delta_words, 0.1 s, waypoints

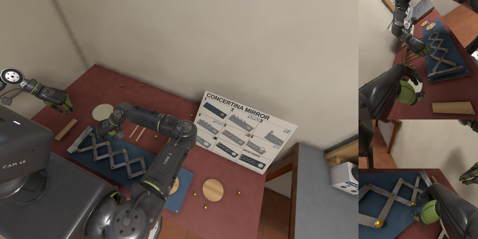R -311 781 379, -3 100 -1, -98 -3 -21, 10, tips 15 29 124, 15 64 125, 7 43 74, -10 41 65, -21 40 58. L -512 679 468, 1 100 0, -100 1 7, 22, tips 15 -29 124, 24 -65 125, 6 -66 125, -10 -40 66, -22 -39 60. Base. Camera 838, 5 84 54, 100 -6 0

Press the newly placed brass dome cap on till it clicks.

R right 7 down 1 away 1 ccw 1t500500500i501499500m500500500r500500500l500499501 L near 1 tipaway 0 open 1t500500500i500501500m500500500r500499500l500500500 B500500500
